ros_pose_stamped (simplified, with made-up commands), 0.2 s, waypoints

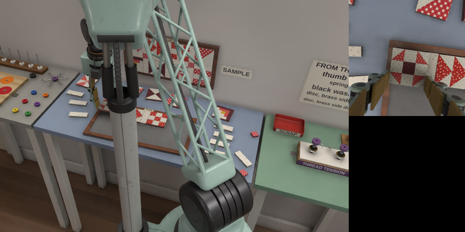R 455 525 66, 0 0 -100, 6 -100 0, 75. Base. Camera -488 -31 972, 72 20 -67, 30 -95 3
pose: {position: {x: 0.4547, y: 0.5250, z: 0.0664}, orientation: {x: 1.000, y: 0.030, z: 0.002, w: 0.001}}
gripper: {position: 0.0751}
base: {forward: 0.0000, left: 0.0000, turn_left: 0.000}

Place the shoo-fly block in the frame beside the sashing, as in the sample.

pose: {position: {x: 0.4547, y: 0.5250, z: 0.0595}, orientation: {x: 1.000, y: 0.029, z: 0.002, w: 0.001}}
gripper: {position: 0.0705}
base: {forward: 0.0000, left: 0.0001, turn_left: 0.000}
